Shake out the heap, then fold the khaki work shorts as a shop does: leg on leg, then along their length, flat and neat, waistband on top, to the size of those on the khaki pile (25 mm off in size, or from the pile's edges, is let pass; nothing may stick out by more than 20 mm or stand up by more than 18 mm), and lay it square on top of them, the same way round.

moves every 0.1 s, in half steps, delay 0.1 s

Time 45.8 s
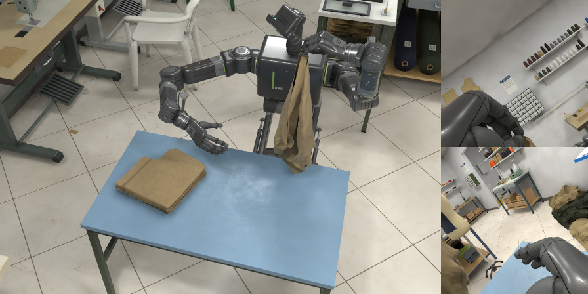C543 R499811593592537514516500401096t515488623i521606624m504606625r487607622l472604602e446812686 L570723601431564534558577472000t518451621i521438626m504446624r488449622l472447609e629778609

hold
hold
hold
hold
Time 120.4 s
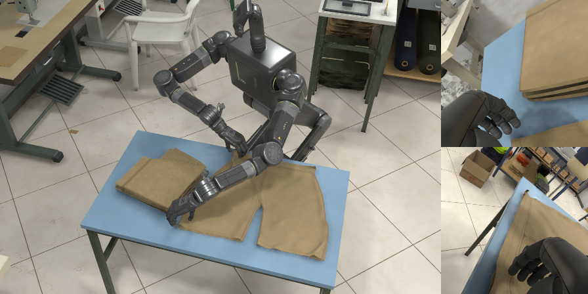C543 R514880642507600497593493465042t515518624i521575625m504576625r487576622l472578610e435833706 L459880549500600500600500493043t515482624i521424626m504424625r488424622l472422609e543836593

R502520502 L500518502
R500516502 L500514502
R500512502 L500510502
hold
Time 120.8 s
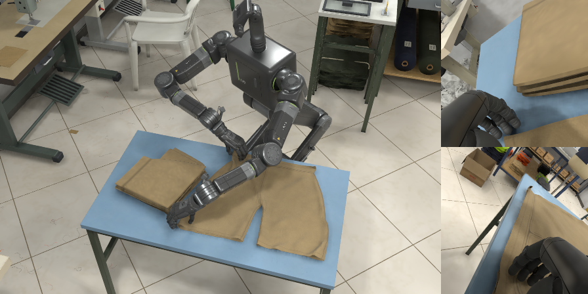C543 R515884642507600497593493465042t515518624i521575625m504576625r487576622l472578610e436836707 L459884549500600500600500493043t515482624i521424626m504424625r488424622l472422609e543837594

L501500504
hold
Rt500502500i500498500m500497500r500498500l500499500 L502500502t500497500i500503500m500502500r500503500l501503500
Rt500506499i500497499m500498499r500494500l500494500 Lt500496499i500503499r500507500l501507500
Rt501516497i500492499m500496499r500494500l500493500 Lt501487498i500507499m500504499
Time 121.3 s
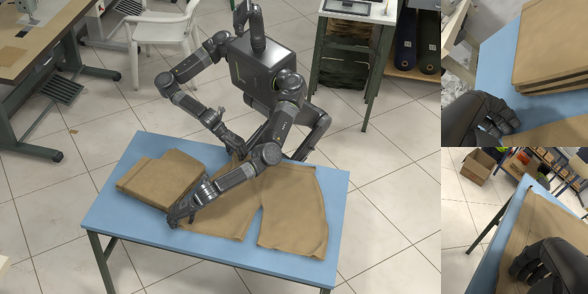C543 R515884642506600497593493465042t515518624i521575625m504575625r487576622l472578610e436836706 L459885549500600500600500493043t515482624i521424626m504425625r488424622l472422609e542838594

Rt502524495i499488498m500495499r500495500 Lt500498500i500502500m500501500r500501500l500501500
Rt502518496r500497500l500497500 Lt501494500i500504500m500502500r500503500l500503500
Rt500507499i500494499m500495500r500496500l500496500 L502498502t501493499i500505499m500503499r500504500l500504500
R500498502t499499501i500498500r500495500l500495500 Lt501492499i500506499m500504499r500505500l500505500
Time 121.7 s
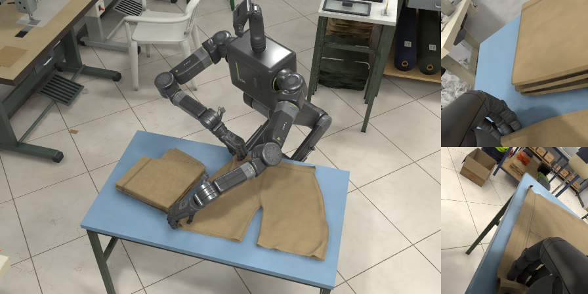C543 R515885642507600497593493465015t516538621i520565624m504570624r487569621l472571610e436836706 L459885549500600500600500493033t515476624i521429625m504427625r488429622l473427609e542838594

Rt499494502i500501500m500499500r500498500l500498500 Lm500504500r500504500l500504500
R502500502t499489502i500505501m500502500r500503500l500503500 L502498502t500499500r500503500l500503500
Rt499487503i500507502m500503501r500506500l500506500 Lr500503500l500503500
R502498502t500489502i501507501m500503501 Lt499502501m500501500r500503500l500503500
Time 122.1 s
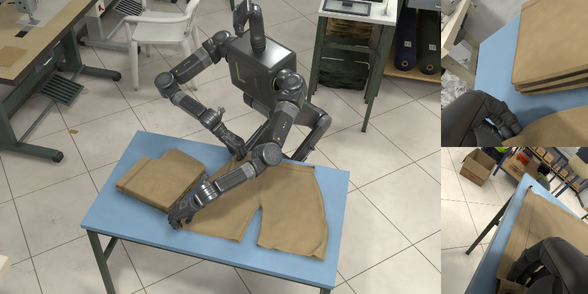C543 R515885642507600497593493465018t515533622i521565624m504569624r487567622l472568610e436836707 L460885549500600500600500493022t516470623i521435624m504432625r488435622l473433609e543838594

Rt500491502i501506501 Li500500501
Rt500492501 Lt499502501
Rt500497501i500500501m500499500r500498500l500498500 Lr500501500
R500502502t500504500i500498500r500494500l500495500 Lt500503500i500499500r500499500l500499500
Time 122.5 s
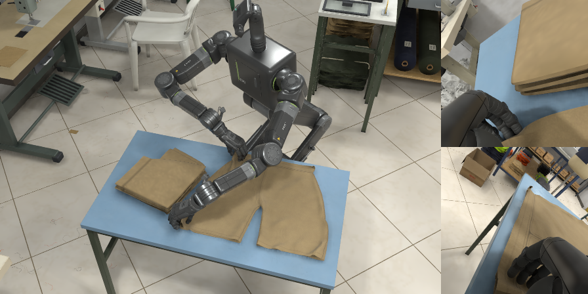C543 R515885642507600497593493465032t515525624i521572625m504571625r487571622l472573610e437836706 L460885549500600500600500493022t516471624i521435625m504433625r488438622l473436609e543838594

Rt501511498i499494499m500497499r500495500 Lt500504500i500497500m500499500r500495500l500495500
Rt501518496i499491498m500496499r500496500l501496500 Li500496500m500498500r500493500l500493500
Rt500499500i500497500m500498500r500501500l501500500 Lt500501501i500499500m500501500r500496500l500496500
Rt500499501i500499500r500497500l500497500 L504498503t500498500i500502500m500501500r500503500l500503500
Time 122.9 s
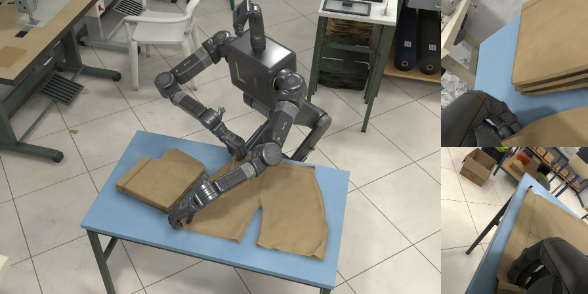C543 R515885642507600497593493465019t516533623i521567625m504569624r487566622l472568610e437836706 L460885549500600500600500493026t515473623i521432625m504432625r488434622l472432609e543838594

R502498502t500505499i500495499m500497500l500497500 Lt500492499i500506499m500503500r500506500l500505500
Rt501513496i500493498m500496499r500496500 Lt501485496i500509498m500504499l500505500
Rt501509498i500495499l500498500 Lt501488497r500503500
R500500502t500501500m500498500r500497500l500497500 Lt500495499i500503500r500502500l500503500
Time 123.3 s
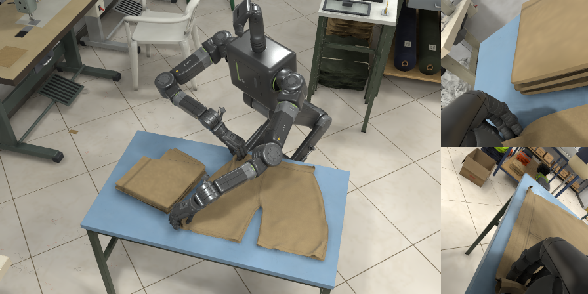C543 R515885642507600497593493465011t516538622i521562624m504566625r487563622l472565610e437836706 L460885549500600500600500493016t516467623i521437624m504434625r488437622l472435609e543838594

Rt499497502i500500501 Lt500498500i500502500m500502500r500503500
Rt499496502r500498500 L502496502t500500501l500502500
R502498502t500503500i500497500m500498500r500498500l500498500 Lt500494498i500505499m500503500r500502500l500502500
Rt501507498i500496499m500496500r500498500 Lt501492497i499506498m500504499r500502500l500503500
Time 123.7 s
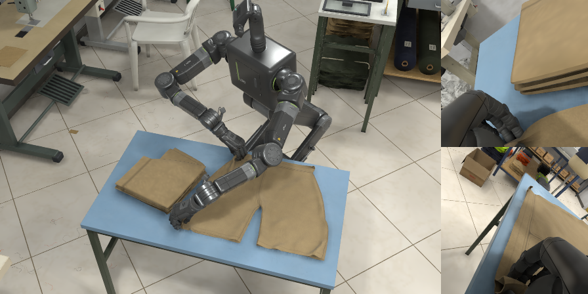C543 R515885642507600497593493465009t516539622i521561624m504564625r487561622l472563610e437836706 L460885549500600500600500493007t516461622i521441624m504437624r488440622l472438609e543838594

R502500500t501509497i500495498m500496499r500498500l500498500 L502498502t501491496i499506498m500504499r500502500
Rt501511496i500493498m501495499r500498500l500498500 Lt501488496i499508498m500504499r500502500
Rt501507497i500494499r500498500 Lt501489496i500507498
Rt500506498i500495499 L502498502r500502500l500501500
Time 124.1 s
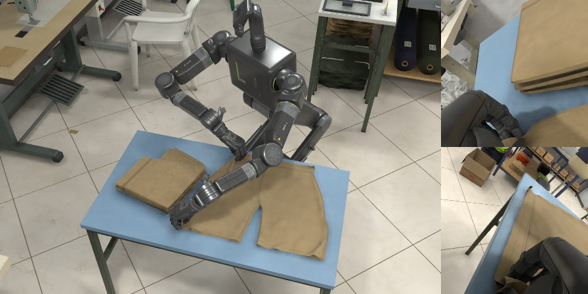C543 R515885641507600497593493465001t516543622i521558624m504561624r487558622l472560610e437836706 L460885549500600500600500493001t516458621i520443624m504441624r488442622l472441609e543838594

Rt501514494i499490497m500495499r500498500l500498500 Lt502483493i500512496m500505499r500502500l500502500
R502500502t502516493i499490496m500495498 L502498502t502484493
Rt503526486i499483493m500492497 L504498503t504473486i499518493m500508497r500502500l500502500
R502500502t504528484i499482492m500492496r500499500l501499500 Lt503472485i498519492m501509497r500502500l500502500
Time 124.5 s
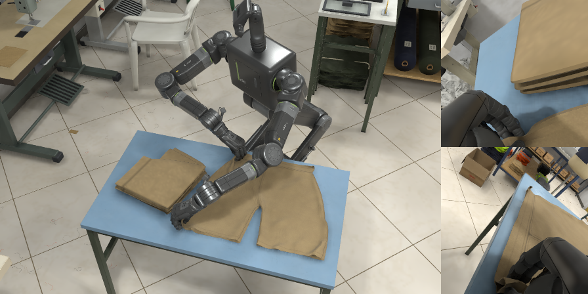C543 R515885641507600497593493465000t516543622i521558624m504559624r487556622l472558610e437836706 L460885549500600500600500493000t516457621i521443625m504443624r488444622l472442609e543838594

Rt504527485i499482493m500492497 Lt503474486i498518492m501508497r500502500
R502500502t503526486r500499500l500499500 Lt503477488i499518493r500502500l501502500
Rt505532481i498479491m501490496r500498500l500498500 Lt506469482i503523490m500509496r500502500l501502500
R502500502t505534479i498477490m501489496 L502498502t506467480i502525489m500510495
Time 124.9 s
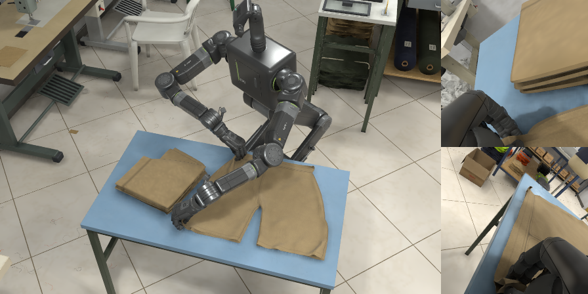C543 R516885641507600497593493465000t516544622i522558625m504558624r487555622l472557610e437836706 L461885549500600500600500493000t515456621i518442625m505444624r488447622l472445609e544838593

R502500502r500498500 Lt506467479
Rt505533479m500488495l500498500 Lt506466479i501526488m501511495r500501500l500501500
Ri497477489r500498500
Ri498476489m501487494 Li499527488l500501500
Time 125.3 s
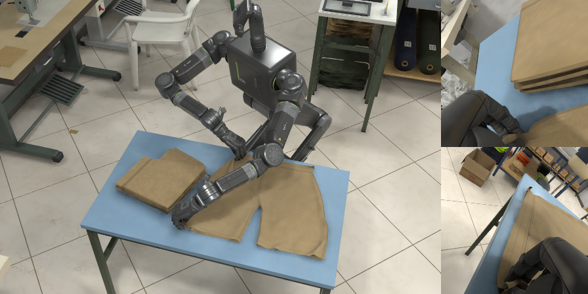C543 R516885641507600497593493465000t512547621i521557625m503559625r487553622l472555610e437836706 L461885549500600500600500493000t517455622i521441626m504445624r488448622l473446609e544838593

Lt504466478m501511495r500501500l500501500
Ll500501500
Rt508533479m501486494l500499500 Li498528487r500502500l500501500
R502500502 L502498502t504465478l500501500
R502496502r500499500 L504488501
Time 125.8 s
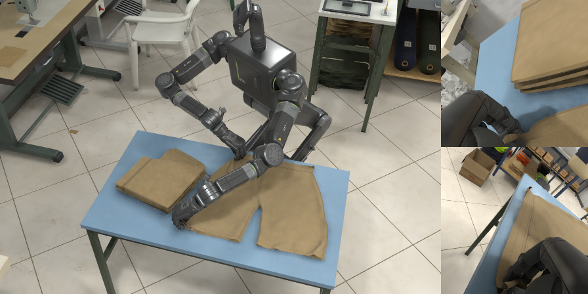C543 R516885641507600497593493465000t513547621i523556625m503558625r487552622l472554610e437836706 L461885549500600500600500493000t517455622i521442626m505446624r488450622l473448609e544838593

R502492502 L508478500l500501500
R504488503i496476488 L510468500t504465477
R504486503 L513464498
R504484501 L514460499
